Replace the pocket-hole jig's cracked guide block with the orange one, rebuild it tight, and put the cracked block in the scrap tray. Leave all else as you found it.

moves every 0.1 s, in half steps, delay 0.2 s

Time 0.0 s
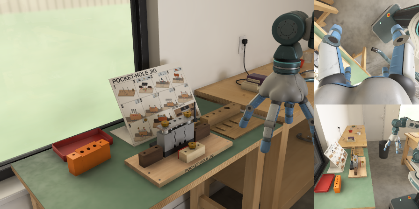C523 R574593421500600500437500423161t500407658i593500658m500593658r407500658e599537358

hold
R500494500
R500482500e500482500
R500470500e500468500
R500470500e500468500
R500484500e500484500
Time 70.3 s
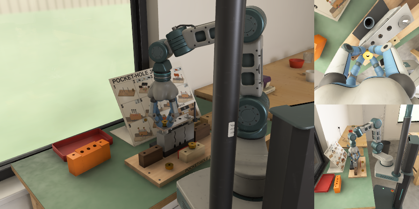C523 R504620501500600500564500423025t500483657i521500657m500527657r480500658e566532472

Rt500509496m498484494
R500500500m498484494
Rm498484494
Rm498484493r517501491
Rm498484493r517501491
Rt500508496i486501493m498485493
R499500496t500504498i493500497m499493497r508500496
R498500492500502500500t500499500i501500500m500501500r499500500
R498498492500518500500t500498500i502500500m500503500r498500500
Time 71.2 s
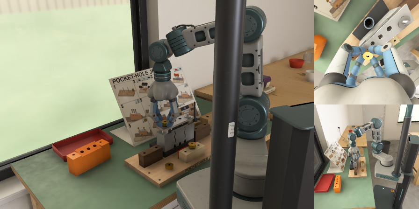C523 R504620501500600500564500423025t500483657i520500657m500527657r480500658e566532472

R498498492500542500500t500496500i504500500m500505500r496500500
R501500494500572500500t500491500i506500500m500507500r492500500
R499500496500598502500t500490500i505500499m500502500r494500500
R500500500500614502500i504500499m500497500
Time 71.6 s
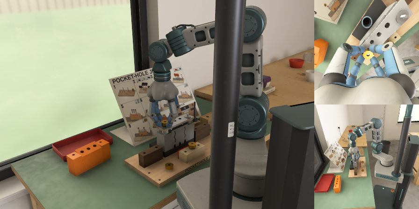C523 R503619500500600500546500411033t500479658i526500658m500530657r477500658e566532472

R500500500500618500500t500498500i500500499m500495500
R500500502500618500500t500501500i498500500
R500500502500618500500
R500500500500616500500m500499500
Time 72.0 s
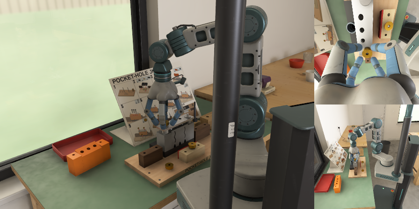C523 R503619499500600501466501406040t500471658i529500657m500529657r472500658e566532471

R500500500498616500500r501500499
R500500500498618500500
R500500500500618500500
R500500500500616500500
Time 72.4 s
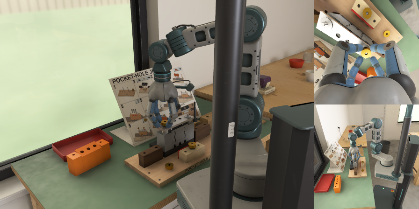C523 R503619500500600500406500465037t500472658i527500657m500528657r472500658e566532471

R500500500500616500500
R500500500500618500500
R500500500500618500500e502500502
R500500500500616500500
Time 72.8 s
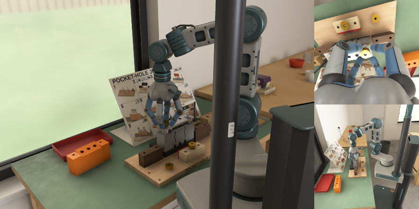C523 R503619500500600500413500549037t500472658i527500657m500528657r473500657e565531470

R502500500500616502500
R500500500500618502500
R500500500500618500500
R500500500500616500500
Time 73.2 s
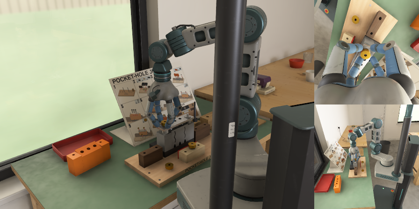C523 R503620500500600501481499598037t500472658i527500657m500528657r473500657e565532470

R500500500500616500500
R500500500500618500500
R500500500500618502500
R500498500500610502500e502500498
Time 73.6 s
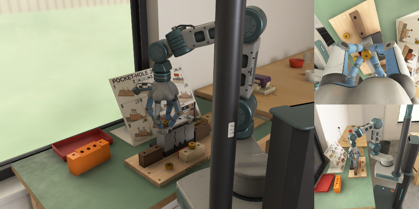C523 R503620500500600500562500578037t500472658i527500657m500528657r473500657e564532468

R500500500500598500500
R500500500500568500500
R500500500500530500500
hold
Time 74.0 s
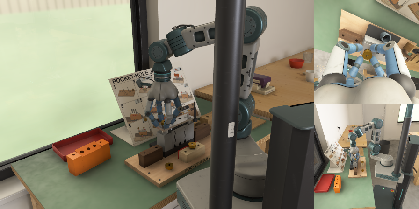C523 R503620500500600500599500513037t500472658i527500657m500528657r473500657e564532467

R502500500500500500500
hold
Rt500501500m500499500
Rt500505500i496500500m500495500r504500500
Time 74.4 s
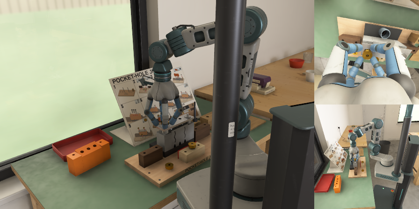C523 R503620499500600500600500506037t500472658i527500657m500528657r473500657e564532467

Rt500505500
R500500500500498500500t500505500i496500500m500495500r504500500
R498500500500496500500t500505500i496500500m500501500r504500500
R498500500500480500500t500505500i496500500r504500500
R498500500500458500500t500505500i496500500m500501499r504500500
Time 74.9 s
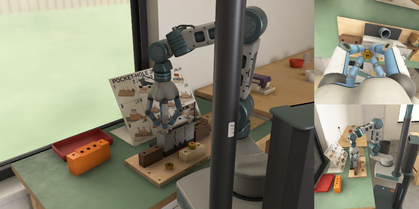C523 R504620500500600500600500507029t500477658i524500657m500525658r476500657e564532467

R500500500500430500500t500505500i501500500r499500500
R500500500500402500500t500505500i501500500
R502500500500388500500t500502498i495500498m500495498r506500498
R502500502500384500500t500505497i489500496m500488496r513500495
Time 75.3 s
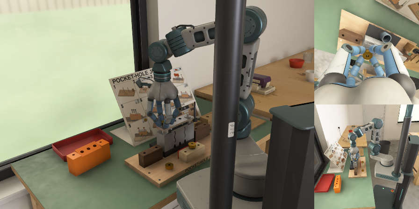C523 R503619499500600500589500545026t500483658i522500658m500528658r477500658e564532468

R502500502500382500500t500509494i484500493m500483493r519500492
R500500502500382500500
R499498504500384500500t500510495
R497498505500384500500
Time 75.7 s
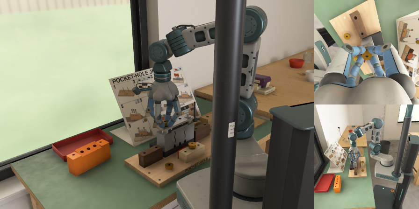C523 R504620499500600500524500597024t500483657i519500657m500526657r477500658e565532469

R497498507500382500500m499485494
R495498507500382502500m499486494
R493498507500384502500
R491498506500382502500
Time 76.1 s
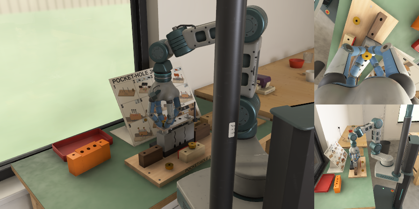C523 R504619499501600500441501581023t500483657i519500657m500525657r477500658e566531470

R491498506500382502500
R489498504500382502500m499487495
R486498503500382502500m498487495
R486498503500382502500m498487495
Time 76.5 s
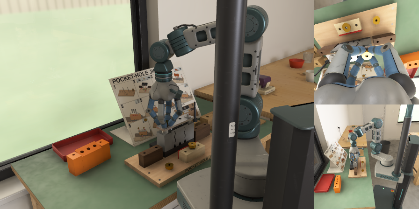C523 R505619499501600500400501508023t500482657i520500657m500525657r478500658e566531470

R486498501500382502500m498487495
R485500499500380502500i486499493m498487495
R485500497500380502500i485499493m498488495
R487498497500380502500i485499493m498488495r517499492
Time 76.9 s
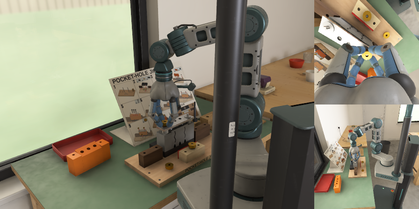C523 R505619500501600500429501430023t500482657i520500657m500524657r478500658e566531471

R489498494500382502500i485499493m498488495r516499492
R491500494500382502500i484499492m498488495r516499492
R491500494500388502500i484499492m498488495r516499492
R493498493498400500500i484498492m498488495r516499492
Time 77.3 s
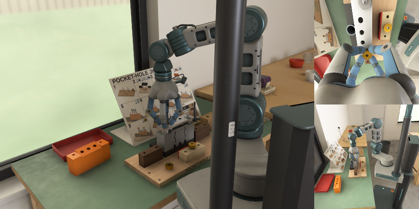C523 R504619500501600500507500400023t500482657i521500658m500524657r479500657e566532471

R493500493498430500500i484498492m498488495r515499492
R494500493500468502500i484498492m498488495r515498493
R496498493500490502500i484498492m498488494r515498492
Ri484498492m498488495r515498493
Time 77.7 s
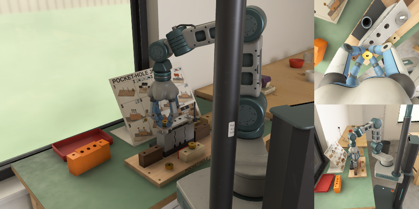C523 R504619500501600500563500423023t500482657i521500658m500524657r479500657e566532471

R500500498500500500500i484498492m498488495r515498493
Ri484498492m498488495r515498493
Ri484498492m498488494r516498492
Ri484498492m499488494r516498492
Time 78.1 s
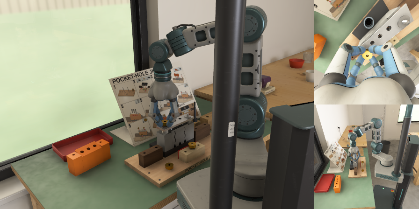C523 R504619500500600501565500424023t500482657i521500657m500524657r479500657e566532471

Ri484498492m499488495r516498492
R500500500500500500500i484498492m499488495r516498492
Ri484497492m499488495r516498492
Ri484497492m499488495r516498492
Ri484497492m499488495r516498492
R500500498t500507497i490498495m499492497r511498495
R497500495500504500500t500502499i498500499m500498499r503500499
R496500493498512500500t500498500i502500500m500502500r498500500
